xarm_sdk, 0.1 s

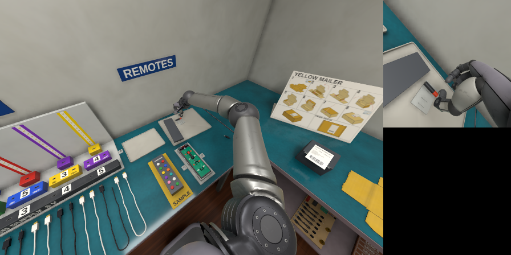R 651 -339 67, 4 0 -100, 100 1 4, 9, tips 14 24 90, 15 55 92, 5 36 62, -8 34 56. Base. Head -36 47. Camera 115 -50 592, 55 -40 -73, -59 -81 0
arm.set_servo_cartesian([651.2, -338.7, 67.2, 177.7, 0.0, 90.4])
arm.set_gripper_position(93)
arm.move_thumb(14.4, 24.3, 90.3)
arm.move_index(14.9, 54.9, 91.9)
arm.move_middle(5.3, 36.4, 62.4)
arm.move_ring(-8.1, 33.7, 55.7)
base.move(0.0, 0.0, 0.0)
head.move(-36.1, 46.8)

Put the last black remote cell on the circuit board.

arm.set_servo_cartesian([667.8, -344.6, 38.0, 177.1, 0.3, 91.0])
arm.set_gripper_position(91)
arm.move_thumb(14.4, 24.4, 90.3)
arm.move_index(14.2, 55.0, 91.9)
arm.move_middle(5.2, 36.4, 62.5)
arm.move_ring(-8.1, 33.7, 55.4)
base.move(0.0, 0.2, 0.0)
